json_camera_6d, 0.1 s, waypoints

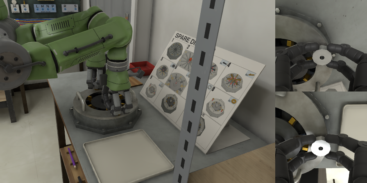R -69 65 778, -6 89 45, 46 42 -78, 14, tips 18 -16 131, 18 14 131, -18 14 131, -18 -16 131. L -157 -17 933, -6 90 44, 2 -44 90, 12, tips 18 17 131, 18 -11 132, -18 -15 130, -18 18 131. Base. Camera 472, 6 -89 -44
{"right": {"position": [-0.069, 0.065, 0.778], "rotation": [0.889, -0.159, 0.430, 0.455, 0.421, -0.784], "gripper": 0.014, "thumb": [0.018, -0.016, 0.131], "index": [0.018, 0.014, 0.131], "middle": [-0.018, 0.014, 0.131], "ring": [-0.018, -0.016, 0.131]}, "left": {"position": [-0.157, -0.017, 0.933], "rotation": [-0.998, -0.061, -0.005, 0.022, -0.436, 0.900], "gripper": 0.012, "thumb": [0.018, 0.017, 0.131], "index": [0.018, -0.011, 0.132], "middle": [-0.018, -0.015, 0.130], "ring": [-0.018, 0.018, 0.131]}, "base": [0.000, 0.000, 0.000]}

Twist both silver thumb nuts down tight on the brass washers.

{"right": {"position": [-0.069, 0.064, 0.779], "rotation": [0.998, 0.064, -0.005, -0.032, 0.437, -0.899], "gripper": 0.000, "thumb": [0.018, -0.009, 0.126], "index": [0.018, 0.002, 0.124], "middle": [-0.018, 0.003, 0.124], "ring": [-0.018, -0.003, 0.125]}, "left": {"position": [-0.156, -0.017, 0.933], "rotation": [-0.871, -0.257, 0.419, 0.488, -0.359, 0.795], "gripper": 0.000, "thumb": [0.018, 0.010, 0.126], "index": [0.018, 0.004, 0.123], "middle": [-0.018, -0.004, 0.124], "ring": [-0.018, 0.003, 0.123]}, "base": [0.000, 0.000, 0.000]}
